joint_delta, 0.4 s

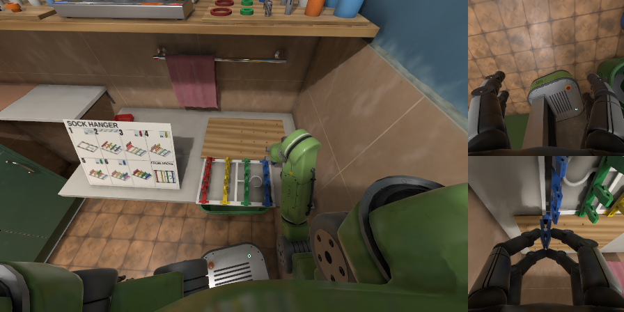R joints 7 -30 55 119 117 146 36, 438 -259 947, 51 -13 -85, 24 97 0, 11, tips 19 -13 145, 18 13 145, -18 5 142, -18 -5 142. L joints 90 -41 45 95 42 -122 107, 83 440 684, 0 0 -100, 91 -42 0, 126, tips 18 74 147, 18 -74 147, -18 -74 147, -18 74 147. Torso joints 632. Base. Head -12 54. Camera 102 -14 1469, 57 -12 -81, -20 -98 0

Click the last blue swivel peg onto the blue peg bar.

R382318455682483441629489t500525487i500465479m500474482r500526484 L501498503498500501499500 B500500500
